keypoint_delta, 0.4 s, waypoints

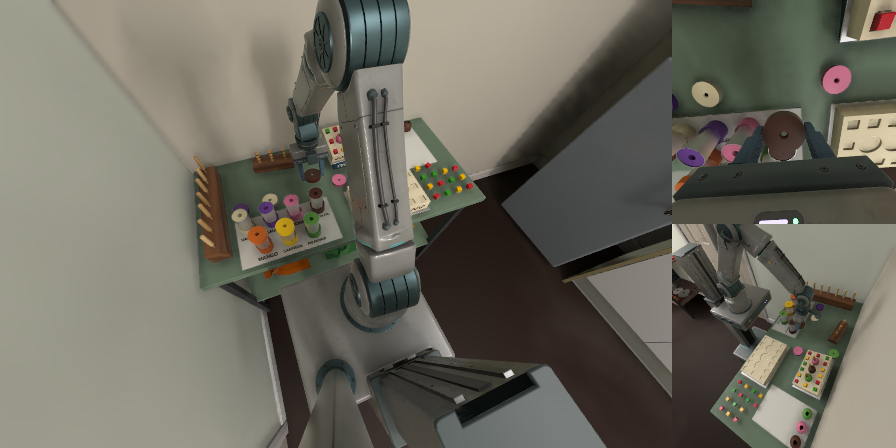R -82 602 527, 3 99 -11, 94 1 33, 56. Base. Camera 733, 0 88 48, 100 0 0

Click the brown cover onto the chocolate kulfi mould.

R502492485512499496494499490 B500500500
